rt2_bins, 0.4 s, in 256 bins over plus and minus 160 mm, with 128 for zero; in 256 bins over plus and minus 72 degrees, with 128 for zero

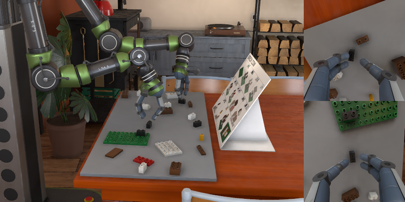R 476 -94 63, -12 1 -99, -98 17 12, 26, tips 0 -22 146, 12 21 147, -12 21 147. L 602 193 63, 4 10 -99, -35 -93 -11, 25, tips 0 22 145, 12 -21 146, -12 -21 146. Base. Camera 604 -1505 610, -8 94 -33, 100 8 0

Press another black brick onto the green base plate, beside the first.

0 128 128 128 128 128 128 201 128 128 128 128 128 128 128 128 128 128 129 128 128 128 127 204 128 128 128 128 128 128 128 128 128 128 128 128
